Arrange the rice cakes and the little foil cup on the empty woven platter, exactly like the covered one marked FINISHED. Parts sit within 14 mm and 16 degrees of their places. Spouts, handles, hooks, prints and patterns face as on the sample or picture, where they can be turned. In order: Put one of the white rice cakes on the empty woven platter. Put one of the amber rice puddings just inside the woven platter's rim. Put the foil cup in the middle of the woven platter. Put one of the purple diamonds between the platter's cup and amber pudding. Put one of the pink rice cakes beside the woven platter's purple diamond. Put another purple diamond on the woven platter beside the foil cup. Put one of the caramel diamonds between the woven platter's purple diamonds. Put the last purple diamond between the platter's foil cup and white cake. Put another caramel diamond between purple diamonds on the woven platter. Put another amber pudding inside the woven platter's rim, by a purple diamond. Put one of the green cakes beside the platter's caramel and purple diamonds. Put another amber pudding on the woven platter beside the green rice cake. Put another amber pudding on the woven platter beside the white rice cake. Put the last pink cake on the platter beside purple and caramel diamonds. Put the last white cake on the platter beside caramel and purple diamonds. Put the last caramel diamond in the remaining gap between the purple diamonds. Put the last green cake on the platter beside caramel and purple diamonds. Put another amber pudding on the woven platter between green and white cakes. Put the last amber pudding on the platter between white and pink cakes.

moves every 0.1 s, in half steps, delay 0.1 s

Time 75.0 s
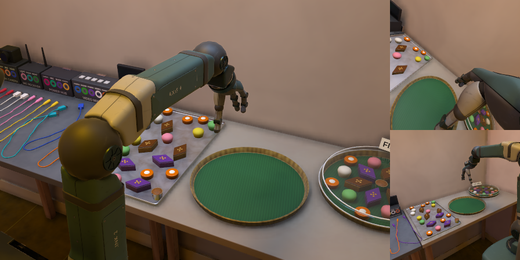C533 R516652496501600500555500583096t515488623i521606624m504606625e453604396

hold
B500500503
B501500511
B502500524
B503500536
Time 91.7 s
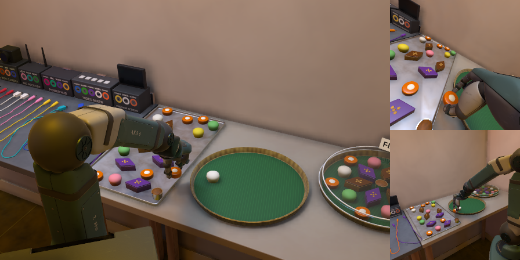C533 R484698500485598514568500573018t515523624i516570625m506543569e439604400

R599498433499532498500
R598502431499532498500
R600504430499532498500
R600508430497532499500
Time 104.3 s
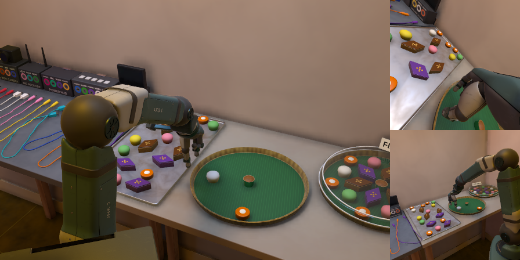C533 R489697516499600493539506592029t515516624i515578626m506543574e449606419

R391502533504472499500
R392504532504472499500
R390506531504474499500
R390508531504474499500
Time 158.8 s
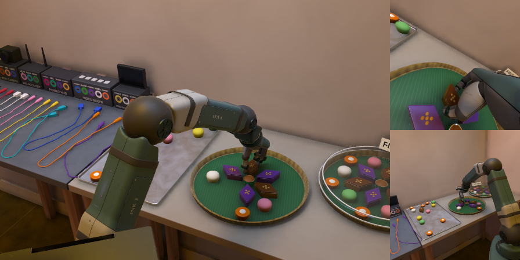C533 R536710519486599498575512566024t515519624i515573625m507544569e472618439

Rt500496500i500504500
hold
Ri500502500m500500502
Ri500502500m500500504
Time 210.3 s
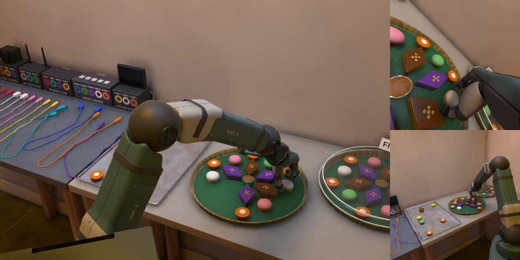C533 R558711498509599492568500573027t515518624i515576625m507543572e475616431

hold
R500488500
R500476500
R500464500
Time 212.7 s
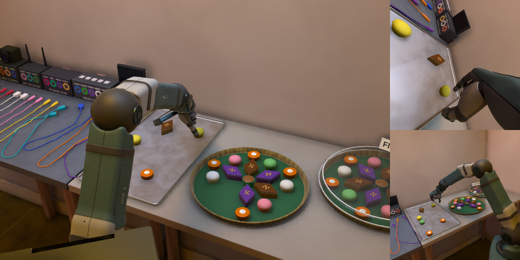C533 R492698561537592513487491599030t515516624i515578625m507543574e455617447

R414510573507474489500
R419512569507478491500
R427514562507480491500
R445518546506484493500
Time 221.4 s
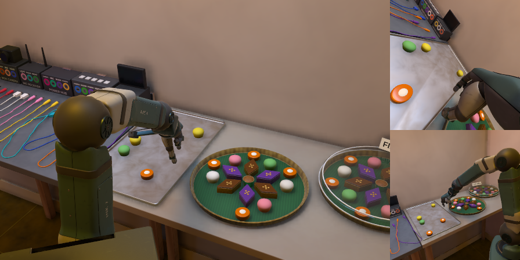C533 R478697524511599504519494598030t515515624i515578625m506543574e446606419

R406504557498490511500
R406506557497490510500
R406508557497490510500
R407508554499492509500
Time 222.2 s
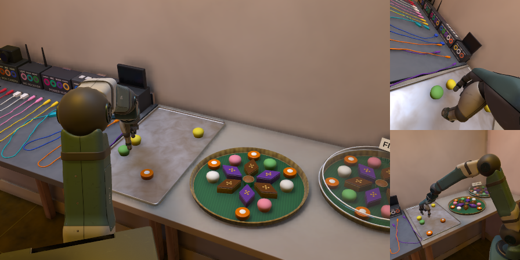C533 R442700547498600501506499600030t515515624i515578625m506543574e442611437

R478512510
hold
hold
hold
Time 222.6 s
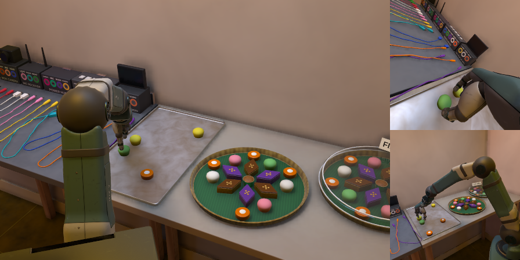C533 R436703550496600500505500600030t515515624i515578625m506543574e441612441

R498512501
R498526501
R500532500
R500530500t500505500i500495500
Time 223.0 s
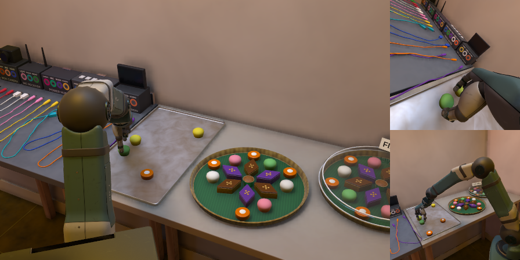C533 R436706550496600500505500600030t515515624i515578625m506543574e441613442

R500522500
R500514500t500505500
R500506500t500504500i500496500
Rt500504500i500496500
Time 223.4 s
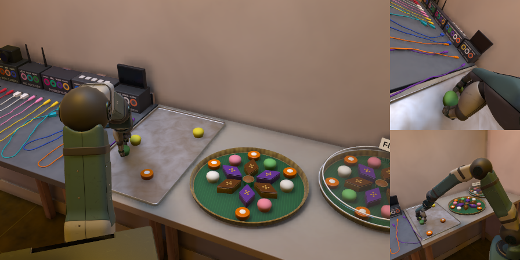C533 R436710550496600500505500600023t515520624i515573625m506543574e441614444

Rt500499500i500501500
Rt500503500i501498500m500500499
Rm500500497
Ri500496500
Rt500504499m500500497
R500490500i500496499m500500497
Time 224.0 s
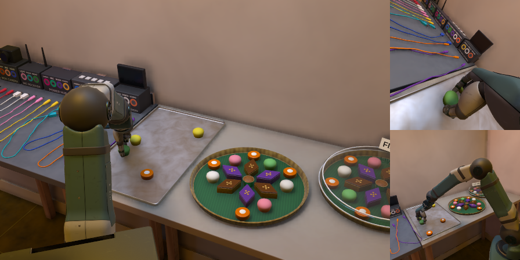C533 R436710550496600501505500600021t515521625i515572625m507543571e441614444

R502478499t500504499i500496499
R502462499
R503454497
R521456481500504500500
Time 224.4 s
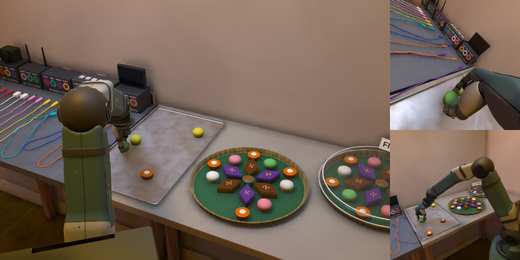C533 R437704549496600501505500600020t515522624i515571625m507543569e441612441

R544466464500508500500
R565476446500514500500
R578484434498516501500
R585490430498518501500
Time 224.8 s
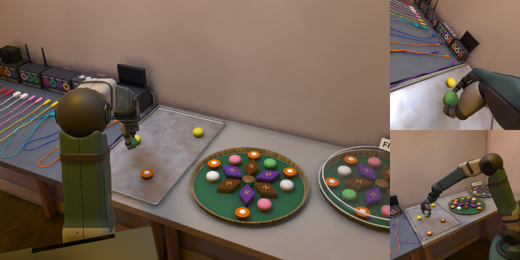C533 R446698541496600501512499599020t515522624i515571625m507543569e443609433

R589492430500520500500
R591494429500522500500
R590496427497522499500
R590498427497522499500
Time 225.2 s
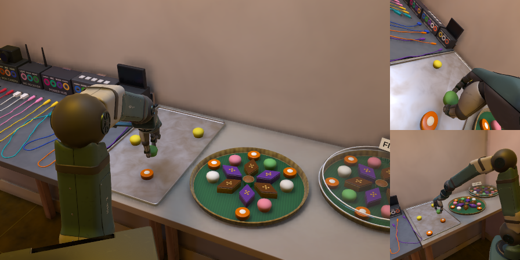C533 R463697527496600502527499596019t515522624i515571625m507543569e444606421

R590500427499524498500
R592500427500526500500
R592502427498526501500
R592504427497528499500
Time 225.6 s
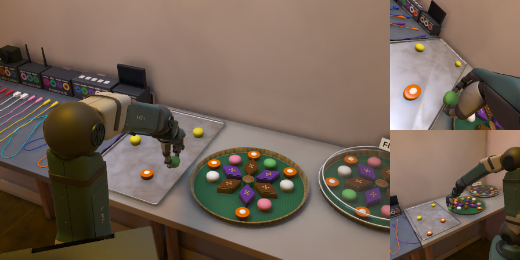C533 R480697512496600502543500590019t515523624i515571625m507543569e444604411

R594504426499528498500
R594506426499528498500
R592508427499528498500
R587512431499528498500
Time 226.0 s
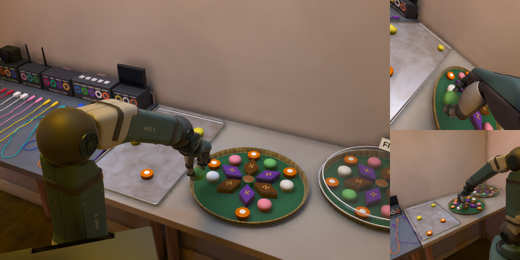C533 R498698498497600503560500580019t515523624i515571625m507543569e442604406

R580516435500526500500
R562518449498520501500
R544520464497512499500
R525514482499506498500
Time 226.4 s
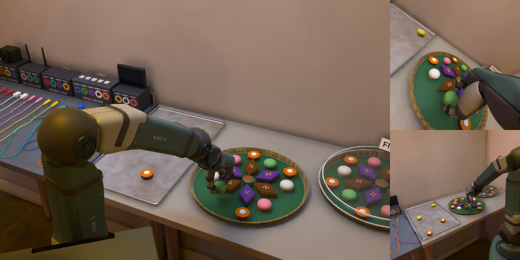C533 R511701486497600503572500569019t515523624i515571625m507543569e443604406

R512506491
hold
hold
R503514501
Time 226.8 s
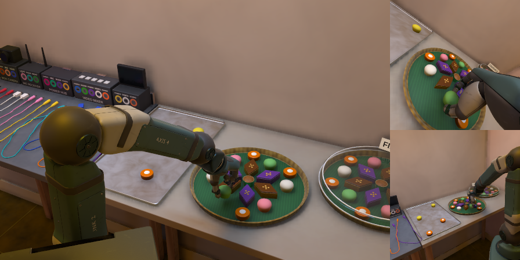C533 R513702485497600503573500568019t515523624i515571625m507543569e443604406

R504528500
R503534501
R500530500
R500522500
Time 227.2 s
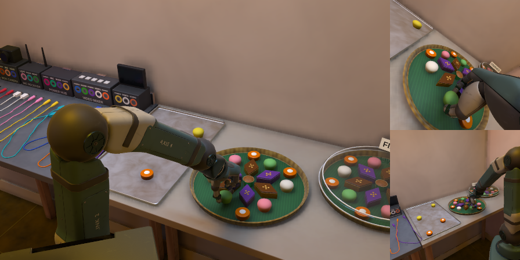C533 R513708485497600503573500568019t515523624i515571625m507543568e446604409

R500514500
R500508500t500501500i500499500
Rt500499500i500501500
R500502500t500497500i500503500
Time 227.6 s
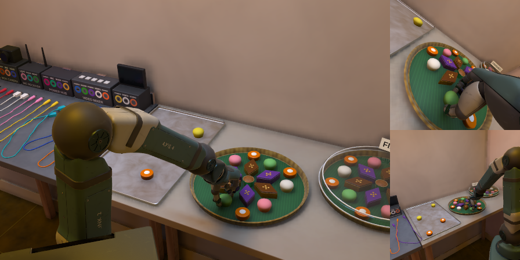C533 R514710485498600503573500568019t515523624i515571625m507543568e447605410

Rt500496500i500504500
hold
Rt500497500i500502500m500500502
Ri500502500m500500504
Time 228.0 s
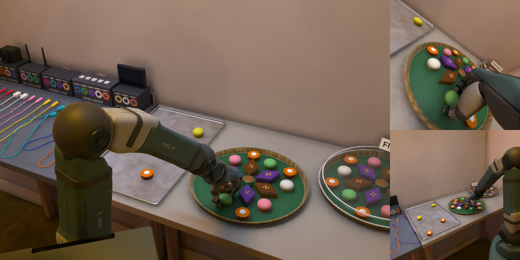C533 R514711485498600503573500568025t515519624i515575625m507543569e448605411

Rm500500504
Rm500500503
hold
Rm500500501
hold
R500498500
R500488500
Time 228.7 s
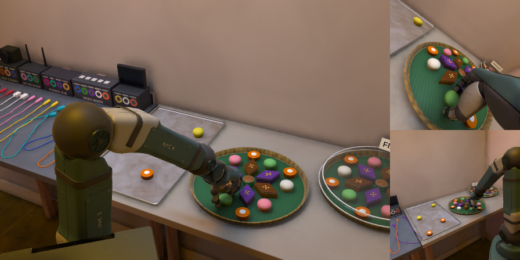C533 R514710485498600503573500568027t515517624i515576625m507543574e448605411

R500476500
R500464500
R496460501t500498500i500502500
R479462508497490499500
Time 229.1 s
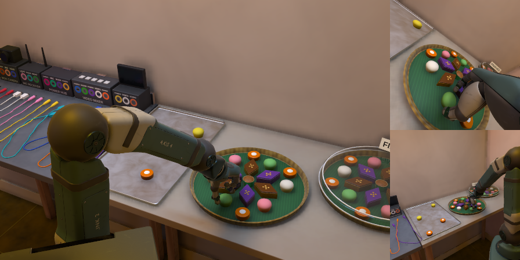C533 R513706485498600503573500568027t515517624i515576625m507543574e445604408

R459470516496480495500
R440478523495472493500
R428486525493468494500
R424490526493464492500
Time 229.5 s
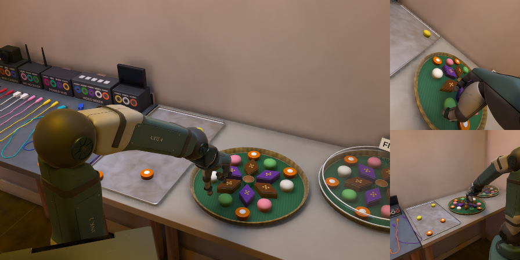C533 R505699488501600500562499578030t515516624i515578625m507543574e440604403

R423492529495464491500
R423496529495464491500
R423496527495464493500
R423498527497464493500
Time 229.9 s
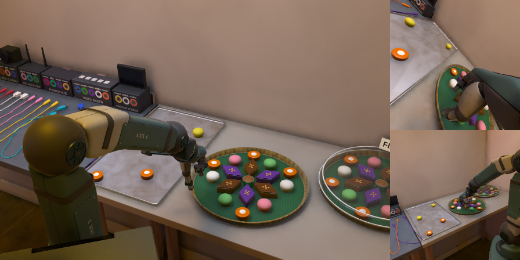C533 R492698492507600497543500590030t515516624i515578625m507543574e439604400

R423498527499466492500
R424498526499464492500
R424498526498464490500
R424500526498464490500
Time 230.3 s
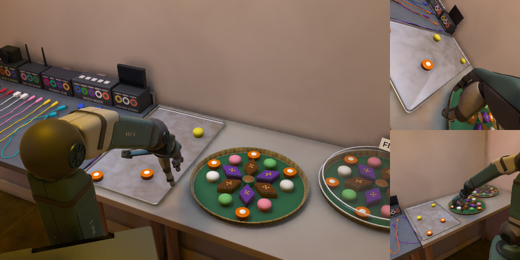C533 R478697497515599497519500598030t515516624i515578625m507543574e438604397

R424500525499466492500
R424500525501466491500
R423500523503464490500
R423502523502464489500
